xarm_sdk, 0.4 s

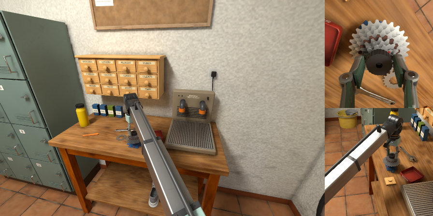R 733 533 104, 0 0 -100, -77 64 0, 46. Base. Camera 45 190 606, 89 20 -41, 22 -98 0
arm.set_servo_cartesian([732.8, 533.2, 103.7, -179.8, -0.1, -129.8])
arm.set_gripper_position(405)
base.move(0.0, 0.0, 0.0)

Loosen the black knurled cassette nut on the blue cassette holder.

arm.set_servo_cartesian([732.7, 533.2, 103.7, -179.8, -0.1, -104.4])
arm.set_gripper_position(260)
base.move(-0.2, 0.0, 0.0)
